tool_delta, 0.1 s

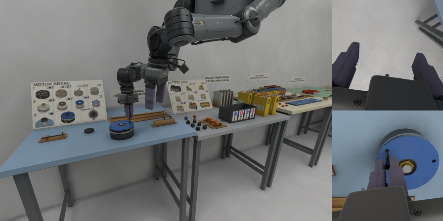R -194 277 772, 0 100 1, -83 0 -55, 9. L -41 143 545, -11 99 5, 33 -1 94, 82. Base. Camera 1238, 0 31 95, 100 0 0

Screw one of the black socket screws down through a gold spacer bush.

R501499503500500500496 B500500500
